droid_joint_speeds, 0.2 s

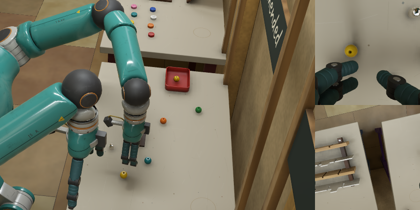R joints 166 73 -98 77 122 -115 -50, 498 -263 307, 0 0 -100, 0 100 0, 126, tips 0 -75 146, 12 74 147, -12 74 147. L joints 148 47 -103 88 -61 78 154, 536 34 67, 1 0 -100, 1 100 0, 22, tips 0 20 145, 12 -19 146, -12 -19 147. Torso joints 311. Base. Camera 741 -940 1150, -11 74 -66, 97 22 8

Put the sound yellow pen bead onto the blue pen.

[0.00, 0.00, 0.00, 0.00, 0.00, 0.00, 0.00, 0.00, 0.000, 0.000, 0.000, 0.000, 0.000, 0.000, 0.000, 0.000, 0.000, -0.07, -0.21, 0.00, 0.06, -0.06, -0.15, 0.19, 0.82, 0.000, 0.000, 0.000, 0.000, 0.000, 0.000, 0.000, 0.000, 0.000, 0.000, 0.000, 0.000, 0.00]
